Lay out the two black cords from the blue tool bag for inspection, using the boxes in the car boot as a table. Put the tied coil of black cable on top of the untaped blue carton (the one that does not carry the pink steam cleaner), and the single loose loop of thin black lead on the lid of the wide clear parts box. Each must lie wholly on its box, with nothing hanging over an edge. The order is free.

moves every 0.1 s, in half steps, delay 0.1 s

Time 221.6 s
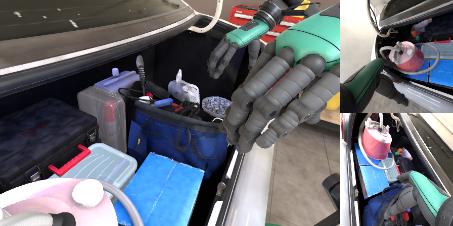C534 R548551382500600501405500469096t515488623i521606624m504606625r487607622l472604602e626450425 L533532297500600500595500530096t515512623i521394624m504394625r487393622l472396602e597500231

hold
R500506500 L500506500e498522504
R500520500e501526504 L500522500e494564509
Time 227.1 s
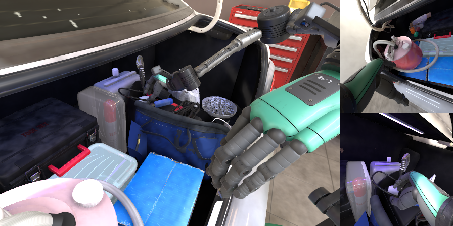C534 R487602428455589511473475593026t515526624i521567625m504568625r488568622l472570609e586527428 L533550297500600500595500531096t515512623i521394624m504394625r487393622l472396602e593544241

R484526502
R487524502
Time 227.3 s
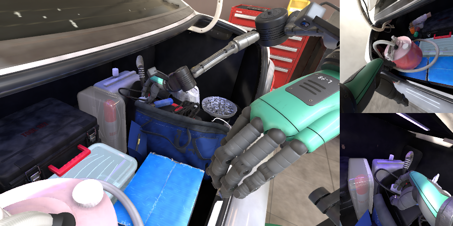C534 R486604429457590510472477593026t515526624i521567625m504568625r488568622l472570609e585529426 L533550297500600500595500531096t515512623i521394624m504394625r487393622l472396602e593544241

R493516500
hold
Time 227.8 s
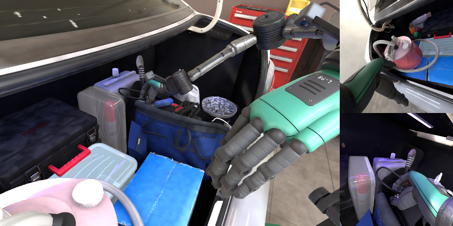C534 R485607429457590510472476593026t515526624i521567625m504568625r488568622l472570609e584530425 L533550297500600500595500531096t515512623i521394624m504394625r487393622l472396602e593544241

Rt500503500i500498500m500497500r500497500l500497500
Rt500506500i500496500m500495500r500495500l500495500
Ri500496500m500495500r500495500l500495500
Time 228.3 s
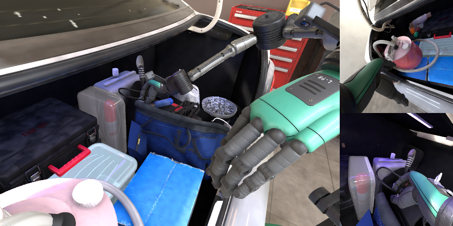C534 R485607429457590510472476593015t515532624i521563625m504562625r488562622l472564609e584530425 L533550297500600500595500531096t515512623i521394624m504394625r487393622l472396602e593544241

Rt500504500m500495500r500495500l500495500
Rt500504500i500495500m500495500r500495500l500494500
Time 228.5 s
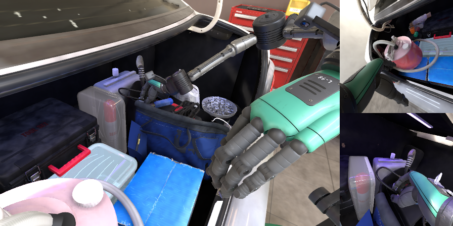C534 R485607429457590510472476593010t515534624i521560625m504559625r488559622l472561609e584530425 L533550297500600500595500531096t515512623i521394624m504394625r487393622l472396602e593544241

Rt500505500i500495500m500495500r500494500l500494500
Rt500505500i500495500m500495500r500494500l500494500
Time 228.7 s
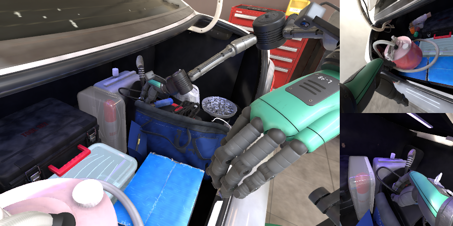C534 R485607429457590510472476593005t515537625i521557625m504556626r488556622l472557609e584530425 L533550297500600500595500531096t515512623i521394624m504394625r487393622l472396602e593544241

Rt500505500i500495500m500495500r500494500l500494500
Rt500506500i500494500m500494500r500494499l500494500
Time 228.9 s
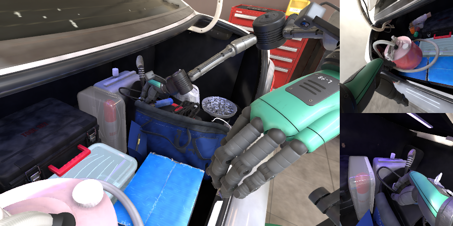C534 R485606429457590510472476593003t515537625i521556626m504554626r487554622l472554609e584530425 L533550297500600500595500531096t515512623i521394624m504394625r487393622l472396602e593544241

Rt500504499i500493499m500494499r500493499l501495500
Rt500504499m500493499
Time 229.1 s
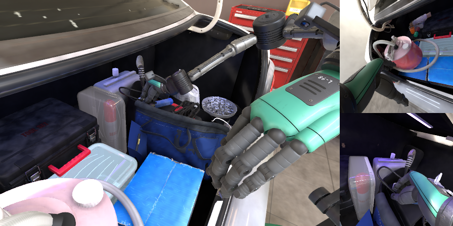C534 R485606429457590510472476593002t515536626i521555627m504552627r487551622l472550610e584530425 L533550297500600500595500531096t515512623i521394624m504394625r487393622l472396602e593544241

Rt501514496i499492497m500496498
Rt501523493i499489496m501495497
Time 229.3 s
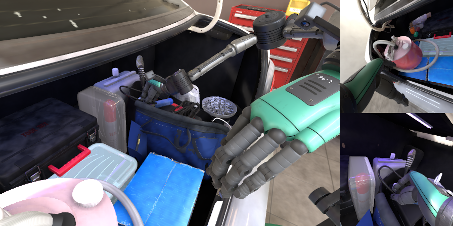C534 R485606429457590510472476593002t515535626i521554626m504550627r487549622l473549609e584530425 L533550297500600500595500531096t515512623i521394624m504394625r487393622l472396602e593544241

Rt502529489i498486494m501494495
Rm501493496
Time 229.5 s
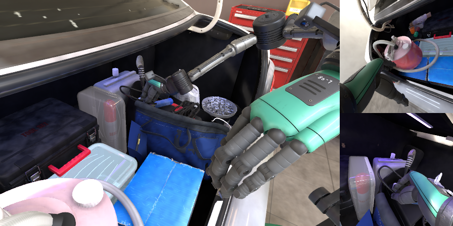C534 R485606429457590510472476593000t514538626i521554627m504551626r487549623l473549609e584530425 L533550297500600500595500531096t515512623i521394624m504394625r487393622l472396602e593544241

Rt503525490
hold
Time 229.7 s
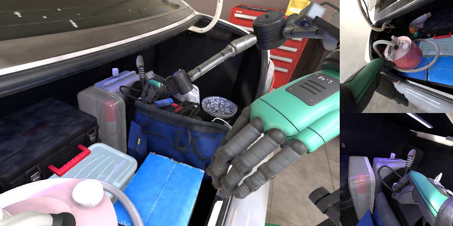C534 R485606429457590510472476593000t514539625i520555626m504551626r487549622l473549609e584530425 L533550297500600500595500531096t515512623i521394624m504394625r487393622l472396602e593544241

R498496501502496499500
R497492500500490497500
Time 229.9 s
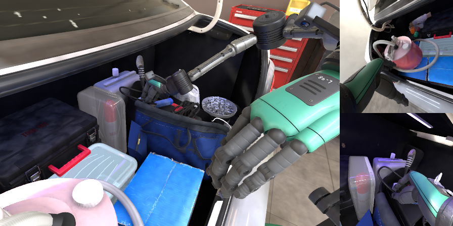C534 R485606429457590510471476593000t514539625i520555626m504551626r487549622l473549609e584530426 L533550297500600500595500531096t515512623i521394624m504394625r487393622l472396602e593544241

R496488501500486497500
R496488501500486497500
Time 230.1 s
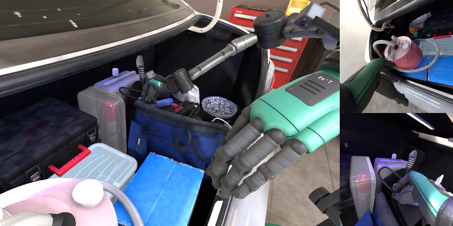C534 R484605428458590508466476591000t514540625i520555626m504551626r487549622l473549609e585529426 L533550297500600500595500531096t515512623i521394624m504394625r487393622l472396602e593544241

R496488501502484496500
R497486495502482496500
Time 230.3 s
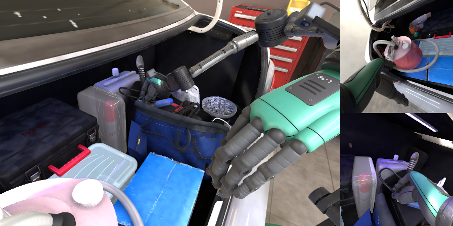C534 R484604429458591506461476589000t514540625i520555627m504551626r487549622l473549609e585528427 L533550298500600500595500531096t515512623i521394624m504394625r487393622l472396602e593544241

R500478493505480497500
R504468488509478496500
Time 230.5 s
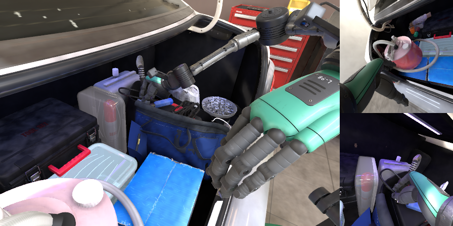C534 R484602428459591504455476586000t514540625i520555627m504551626r487549622l473549609e587526428 L533550297500600500595500531096t515512623i521394624m504394625r487393622l472396602e593544241

R516452474519478499500
R529440458528480502500
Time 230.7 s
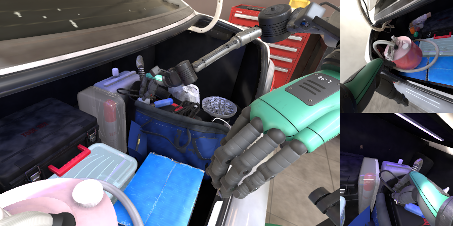C534 R485598426460591507448471580000t514540625i520555627m504551626r487549622l473549609e589524430 L533550298500600500595500531096t515512623i521394624m504394625r487393622l472396602e593544241

R545432446530484504500
R555430439524484503500
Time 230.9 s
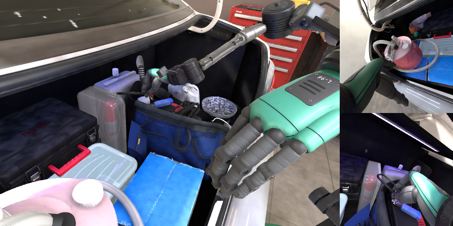C534 R490589419458589515443460572000t514540625i520555627m504551626r487549622l473549609e591521432 L533550297500600500595500531096t515512623i521394624m504394625r487393622l472396602e593544241

R560432436518484502500
R559436431513486501500
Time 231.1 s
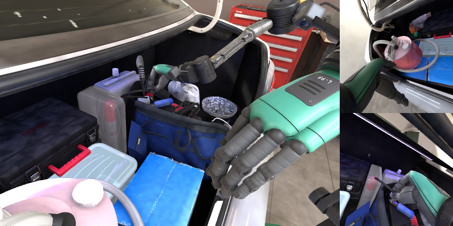C534 R495584414456588518440457567000t514540625i520555627m504551626r487549622l473549609e595517433 L533550297500600500595500531096t515512623i521394624m504394625r487393622l472396602e593544241

R545446419509488499500
R524456407505488497500
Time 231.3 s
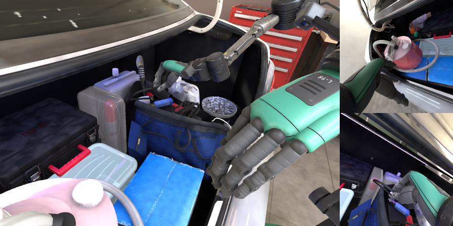C534 R500578406456588519437454563000t514540625i520555627m504551626r487549622l473549609e596515434 L533550298500600500595500531096t515512623i521394624m504394625r487393622l472396602e593544241

R494476399502488496500
R467492398499490496500
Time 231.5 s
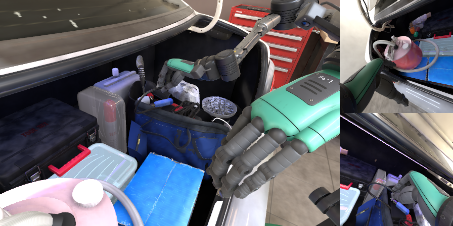C534 R500575396456588518433455559000t514540625i520555627m504551626r487549622l473549609e593518433 L533550297500600500595500531096t515512623i521394624m504394625r487393622l472396602e593544241

R444512410499490496500e430552457
R426526427498492494500
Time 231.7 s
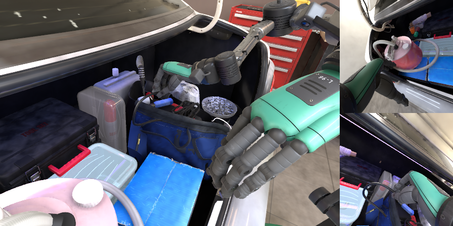C534 R495576386458589516431456557000t514540625i520555627m504551626r487549622l473549609e586524428 L533550297500600500595500531096t515512623i521394624m504394625r487393622l472396602e593544241

R413536454501492494500
R407548476501494494500
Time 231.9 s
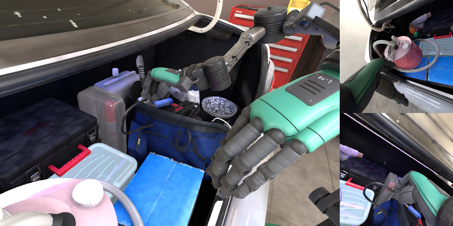C534 R486580380459590515428458556000t514540625i520555627m504551626r487549622l473549609e579529422 L533550297500600500595500531096t515512623i521394624m504394625r487393622l472396602e593544241

R403554495501494494500
R402556503503496493500
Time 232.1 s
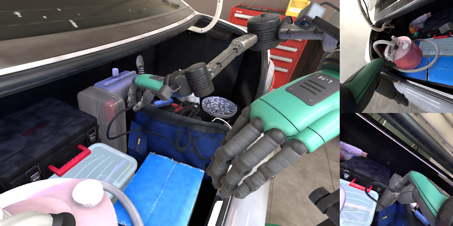C534 R476585379461591515426460554000t514540625i520555627m504551626r487549622l473549609e574533417 L533550297500600500595500531096t515512623i521394624m504394625r487393622l472396602e593544241

R403556508503496493500e452528436
R404556507503496493500e453524428
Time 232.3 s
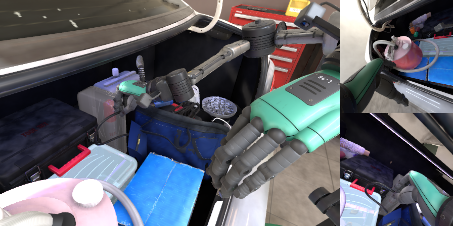C534 R466591380464592515424462552000t514540625i520555627m504551626r487549622l473549609e569536410 L533550298500600500595500531096t515512623i521394624m504394625r487393622l472396602e593544241

R410554508501496494500e456524421
R420548508502496496500e458522417
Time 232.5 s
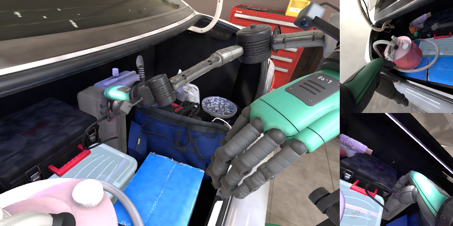C534 R457597380467593515422464551000t514540625i520555627m504551626r487549622l473549609e564538402 L533550297500600500595500531096t515512623i521394624m504394625r487393622l472396602e593544241

R437536508
R456526507502498499500
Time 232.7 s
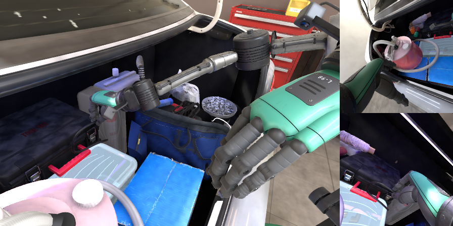C534 R450601381467593516421464550000t514540625i520555627m504551626r487549622l473549609e561540394 L533550297500600500595500531096t515512623i521394624m504394625r487393622l472396602e593544241

R476514505
hold
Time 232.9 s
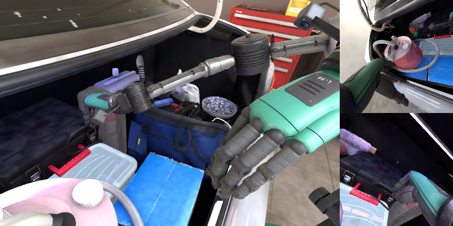C534 R447603381468593516421465549000t514540625i520555627m504551626r487549622l473549609e559541389 L533550297500600500595500531096t515512623i521394624m504394625r487393622l472396602e593544241

hold
hold
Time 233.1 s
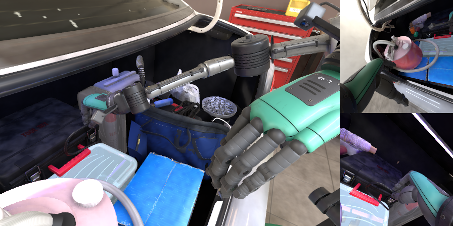C534 R447603381468593516421464549000t514540625i520555627m504551626r487549622l473549609e559541389 L533550297500600500595500531096t515512623i521394624m504394625r487393622l472396602e593544241

hold
hold
R506516498500502497500
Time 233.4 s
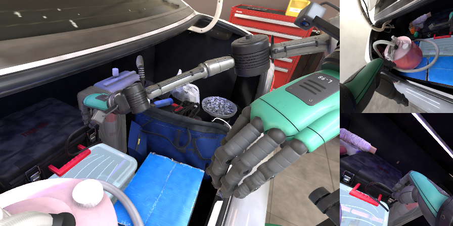C534 R447603381468593516421464549000t514540625i520555627m504551626r487549622l473549609e559541389 L533550297500600500595500531096t515512623i521394624m504394625r487393622l472396602e593544241

R513534494498502494500
R524546488497504492500
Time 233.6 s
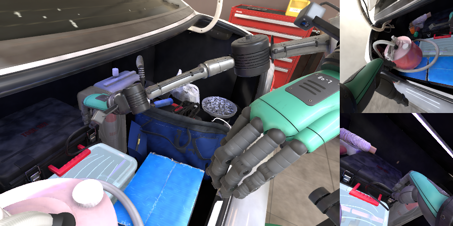C534 R448605381469594516421465550000t514540625i520555627m504551626r487549622l473549609e559542388 L533550297500600500595500531096t515512623i521394624m504394625r487393622l472396602e593544241

R530544484499506491500
R541542481499510491500
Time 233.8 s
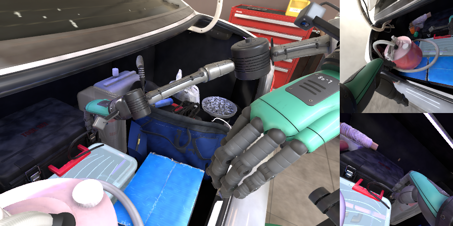C534 R450610380472595515421468552000t514540625i520555627m504551626r487549622l473549609e560544387 L533550297500600500595500531096t515512623i521394624m504394625r487393622l472396602e593544241

R544538479497512490500
R545538480497512490500
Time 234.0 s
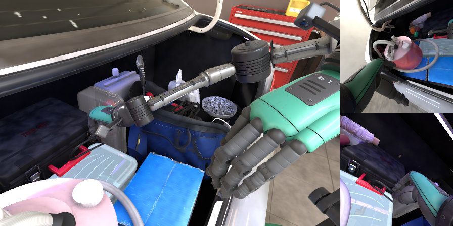C534 R455614378475596516422471555000t514540625i520555626m504551626r487549622l473549609e560546387 L533550297500600500595500531096t515512623i521394624m504394625r487393622l472396602e593544241

R542540480496510488500
R539542482496508488500
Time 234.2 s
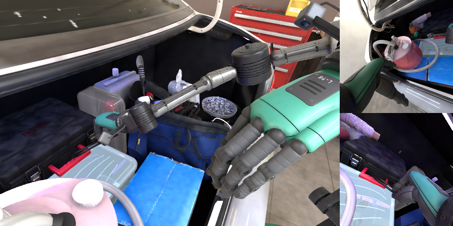C534 R460620375481597516423475559000t514540625i520555627m504551626r487549622l473549609e561547387 L533550297500600500595500531096t515512623i521394624m504394625r487393622l472396602e593544241

R533544484495506489500
R528544488496504491500
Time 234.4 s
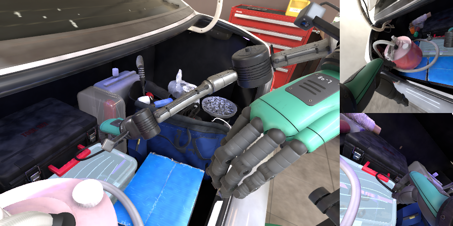C534 R463623374484598515423479561000t514540625i520555627m504551626r487549622l473549609e562549386 L533550297500600500595500531096t515512623i521394624m504394625r487393622l472396602e593544241

R523544491496504491500
R517540493
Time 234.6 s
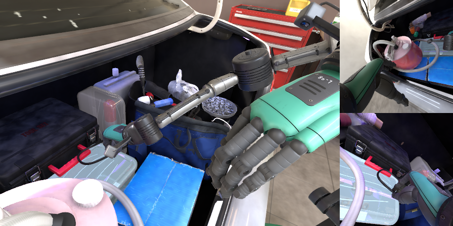C534 R466628373488598513424482562000t514540625i520555627m504551626r487548622l473549609e562551384 L533550297500600500595500531096t515512623i521394624m504394625r487393622l472396602e593544241

R509538496497502495500
R506536498
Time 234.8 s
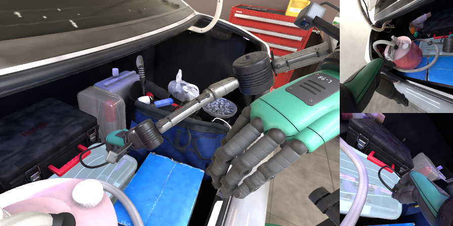C534 R468632372490599513424484563000t514540625i520555627m504551626r487548622l473549609e563552381 L533550297500600500595500531096t515512623i521394624m504394625r487393622l472396602e593544241

R502530499498500497500
R502518499
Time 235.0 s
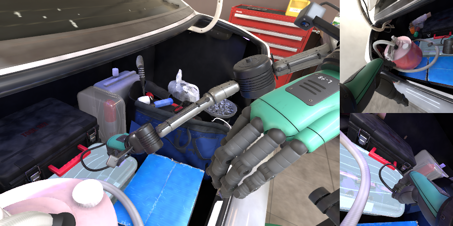C534 R468636372491599511424486563000t514540625i520555627m504551626r487548622l473549609e563553379 L533550297500600500595500531096t515512623i521394624m504394625r487393622l472396602e593544241

hold
hold
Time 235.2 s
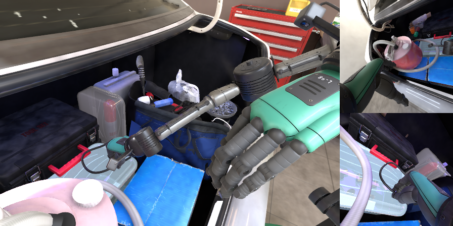C534 R468637372492599511424487563000t514540625i520555627m504552626r487548622l473549609e563553378 L533550297500600500595500531096t515512623i521394624m504394625r487393622l472396602e593544241

R500502500500498500500
R502502499500496500500
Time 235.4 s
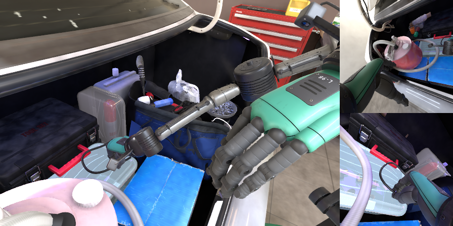C534 R468637372492599511424487563000t514540625i520555627m504552626r487548622l473549609e563553378 L533550297500600500595500531096t515512623i521394624m504394625r487393622l472396602e593544241

R502502499500496500500
R502502499500494500500
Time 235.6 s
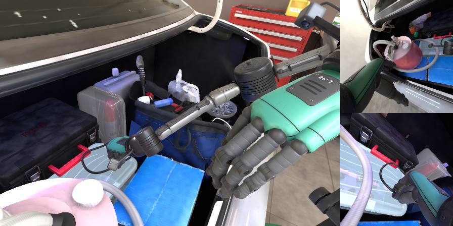C534 R468637372491599511423487562000t514540625i520555627m504552626r487548622l473549609e563554379 L533550297500600500595500531096t515512623i521394624m504394625r487393622l472396602e593544241

R502502499500494500500
R503502498500494500500e497494510
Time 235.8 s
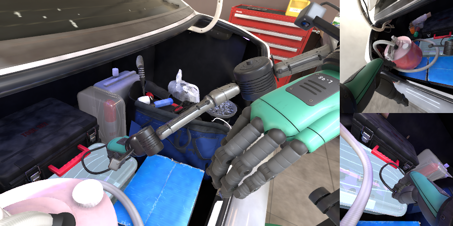C534 R468637371491599511421487560000t514540625i520555627m504552626r487548622l473549609e563554380 L533550297500600500595500531096t515512623i521394624m504394625r487393622l472396602e593544241

R503502498500494500500
R503502498500494500500
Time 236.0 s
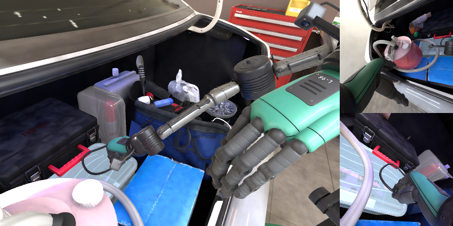C534 R469637371491599510420486559000t514540625i520555627m504552626r487548622l473549609e563553381 L533550297500600500595500531096t515512623i521394624m504394625r487393622l472396602e593544241

R502502499500494500500
R502502499500494500500
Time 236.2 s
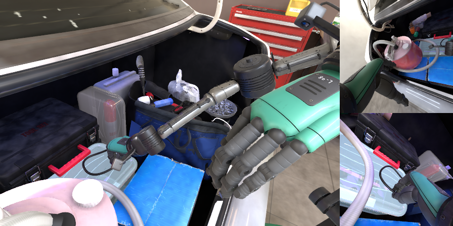C534 R469637371491599510419486557000t514540625i520555627m504552626r487548622l473549609e563552382 L533550297500600500595500531096t515512623i521394624m504394625r487393622l472396602e593544241

R503502498500494500500
hold
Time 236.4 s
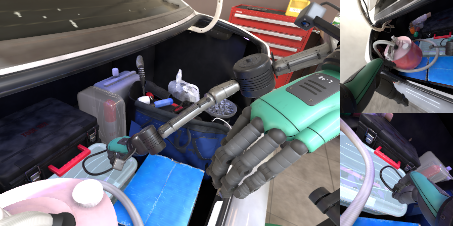C534 R469637371490599510418486556000t514540625i520555627m504552626r487548622l473549609e563552383 L533550297500600500595500531096t515512623i521394624m504394625r487393622l472396602e593544241

R503502498502494499500
R503502498502494499500
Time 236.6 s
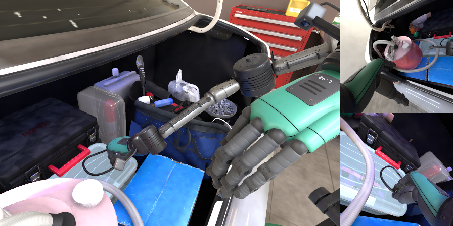C534 R469637371490599510417486554000t514540625i520555627m504551626r487548622l473549609e563552383 L533550297500600500595500531096t515512623i521394624m504394625r487393622l472396602e593544241

R503502498500494500500
R502504499500494500500
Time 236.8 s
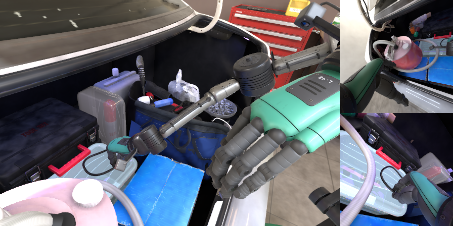C534 R469637371490599510416486553000t514540625i520555627m504551626r487548622l473549609e563552384 L533550297500600500595500531096t515512623i521394624m504394625r487393622l472396602e593544241

R502504499500494500500
R502504499500494500500
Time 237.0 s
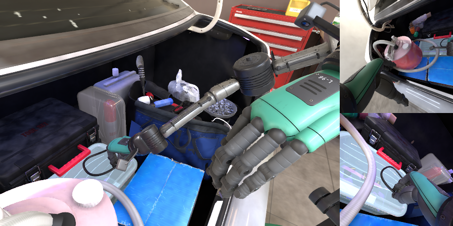C534 R469637371490599510415486551000t514540625i520555627m504551626r487548622l473549609e564552385 L533550297500600500595500531096t515512623i521394624m504394625r487393622l472396602e593544241

R503504498499494498500
R503504498499494498500
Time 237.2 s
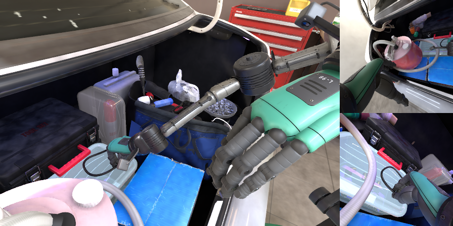C534 R469637371490599510414486549000t514540625i520555627m504551626r487548622l473549609e564552386 L533550297500600500595500531096t515512623i521394624m504394625r487393622l472396602e593544241

R503504498500494500500
hold
